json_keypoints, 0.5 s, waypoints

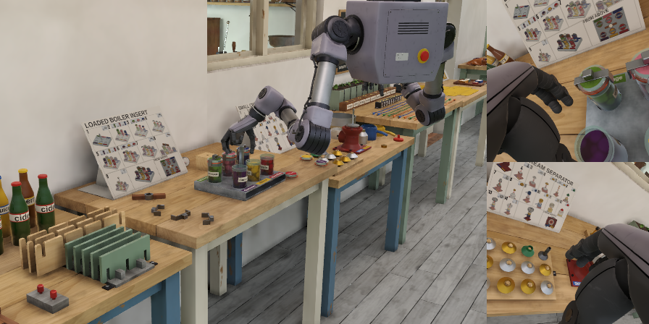R 496 -329 317, 6 0 -100, 100 0 6, 96, tips 15 -12 123, 26 105 124, 5 106 125, -16 106 122, -40 102 103. L 295 419 170, -1 1 -100, -50 -86 0, 72, tips 15 -3 124, 24 -90 125, 5 -91 125, -11 -40 66, -27 -38 59. Base. Camera -1537 1303 709, 86 -42 -28, -44 -90 2
{"right": {"points": [488.3, -329.3, 436.6, 438.0, -329.0, 313.2, 553.8, -329.1, 320.5], "thumb": [15.0, -12.1, 123.1], "index": [25.9, 105.4, 124.4], "middle": [5.0, 106.3, 125.3], "ring": [-16.1, 106.2, 121.7], "little": [-39.7, 102.0, 103.2]}, "left": {"points": [297.2, 418.2, 289.9, 272.3, 379.4, 169.9, 318.5, 458.9, 169.9], "thumb": [15.2, -3.3, 123.9], "index": [24.4, -89.9, 125.0], "middle": [5.0, -90.7, 125.0], "ring": [-11.3, -40.4, 65.7], "little": [-27.1, -37.6, 59.5]}, "base": [0.0, 0.0, 0.000]}

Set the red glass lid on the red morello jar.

{"right": {"points": [488.3, -329.7, 436.8, 438.0, -329.5, 313.4, 553.8, -329.5, 320.7], "thumb": [15.0, -12.0, 123.1]}, "left": {"points": [297.3, 417.8, 289.5, 272.6, 379.3, 169.6, 318.3, 458.0, 169.5], "thumb": [15.1, -3.8, 124.0], "index": [24.6, -89.6, 125.1], "middle": [5.0, -90.1, 124.9], "ring": [-11.5, -40.6, 65.7], "little": [-27.1, -37.8, 59.3]}, "base": [-11.0, -69.2, -0.066]}
